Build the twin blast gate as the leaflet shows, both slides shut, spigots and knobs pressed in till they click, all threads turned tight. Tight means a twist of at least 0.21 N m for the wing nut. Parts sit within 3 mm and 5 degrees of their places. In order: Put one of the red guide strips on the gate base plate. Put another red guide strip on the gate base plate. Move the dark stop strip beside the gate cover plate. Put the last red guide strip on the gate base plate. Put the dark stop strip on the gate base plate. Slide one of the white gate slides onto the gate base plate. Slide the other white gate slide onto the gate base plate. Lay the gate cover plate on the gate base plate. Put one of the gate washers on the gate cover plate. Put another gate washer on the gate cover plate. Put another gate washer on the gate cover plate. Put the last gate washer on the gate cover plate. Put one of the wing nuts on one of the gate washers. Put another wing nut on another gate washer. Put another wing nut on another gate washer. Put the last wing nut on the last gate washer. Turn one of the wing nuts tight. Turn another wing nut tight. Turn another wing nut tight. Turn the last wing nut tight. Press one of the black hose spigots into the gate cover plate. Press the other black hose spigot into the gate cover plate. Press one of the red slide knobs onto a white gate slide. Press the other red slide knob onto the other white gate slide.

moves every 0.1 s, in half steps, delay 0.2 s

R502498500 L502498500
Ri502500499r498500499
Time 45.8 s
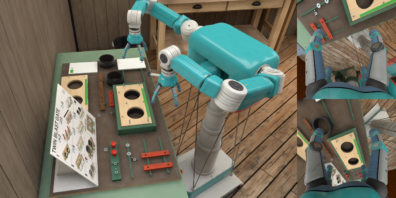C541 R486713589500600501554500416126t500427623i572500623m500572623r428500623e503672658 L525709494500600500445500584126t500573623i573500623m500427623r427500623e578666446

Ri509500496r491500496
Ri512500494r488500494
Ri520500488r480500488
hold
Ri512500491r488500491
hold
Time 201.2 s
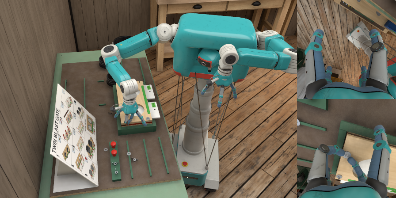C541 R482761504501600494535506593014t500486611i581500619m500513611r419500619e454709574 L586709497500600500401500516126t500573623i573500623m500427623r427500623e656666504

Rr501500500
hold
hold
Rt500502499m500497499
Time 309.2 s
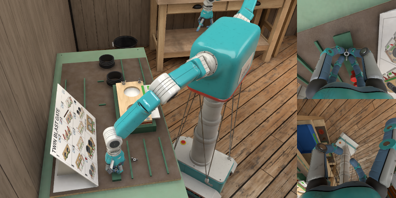C541 R602729699500600500576500435027t500480611i596500608m500521611r405500610e674669706 L469772438501600500422501437016t500514623i515500623m500485623r485500624e519671460

Li494500500m500505500
Lt500499499i497500499m500502499r502500499
Lt500496497i492500495m500507496r507500495
Lt500493496i488500493m500511494r511500493
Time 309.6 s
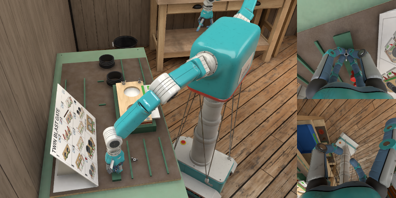C541 R602729699500600500576500435027t500480611i596500608m500521611r405500610e674669706 L469772438501600500422501437011t500512624i512500625m500488624r488500625e519671460

Li489500494
Lm500509495
Lr509500495
Lt500495497i492500495m500507496r507500496
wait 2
L502496498
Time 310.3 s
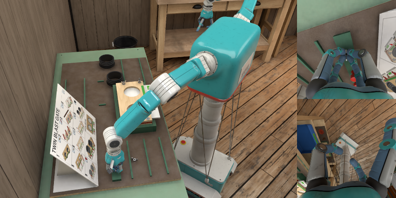C541 R602729699500600500576500435027t500480611i596500608m500521611r405500610e674669706 L469772438501600500422501437008t500511623i511500623m500489622r490500622e519671460

L502494498
L500492500t500497499
L498486500t500496499i493500497m500506497r507500497
L500482500
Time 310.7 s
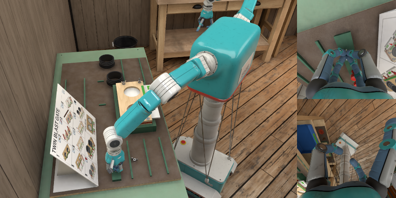C541 R602729699500600500576500435027t500480611i596500608m500521611r405500610e674669706 L469771438501600500422501437003t500508621i509500621m500492621r492500621e519671460

L500484500
L500490500
hold
hold
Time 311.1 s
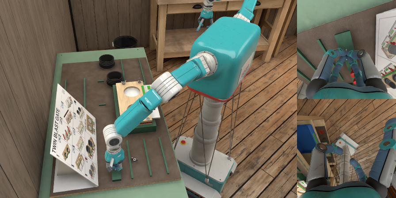C541 R602729699500600500576500435027t500480611i596500608m500521611r405500610e674669706 L469768438501600500422501437003t500507622i509500622m500492621r492500622e520669460

L502482500
L502464506500502500500
L504446522500510500500
L509440544500520500500
